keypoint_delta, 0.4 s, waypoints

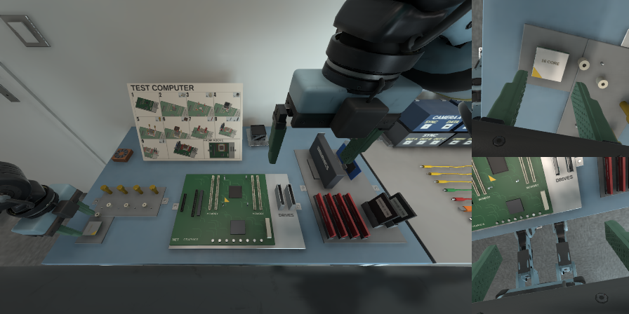R 120 191 164, 0 100 0, 100 0 0, 110. L -436 462 144, 1 100 0, 0 0 100, 48. Base. Head 0 50. Camera 524, 0 77 64, 100 0 0

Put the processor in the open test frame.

R500500500 L498538498502500501503500501 B500500500 E500500
